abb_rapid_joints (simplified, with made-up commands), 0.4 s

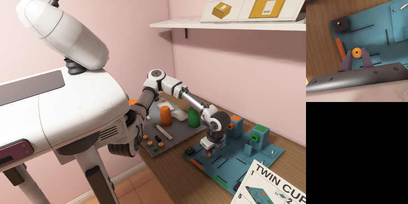R joints -42 108 100 128 -98 -87 4, 591 -74 858, -2 26 -96, 100 5 -1, 26. Torso joints 598. Base. Camera 141 -529 1508, 37 80 -48, 86 -48 -15
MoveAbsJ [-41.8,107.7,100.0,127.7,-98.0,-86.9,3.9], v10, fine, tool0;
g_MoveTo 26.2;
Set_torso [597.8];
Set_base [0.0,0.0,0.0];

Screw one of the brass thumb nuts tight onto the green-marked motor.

MoveAbsJ [-19.2,108.2,114.5,117.2,-100.5,-105.1,-4.7], v300, fine, tool0;
g_MoveTo 0.3;
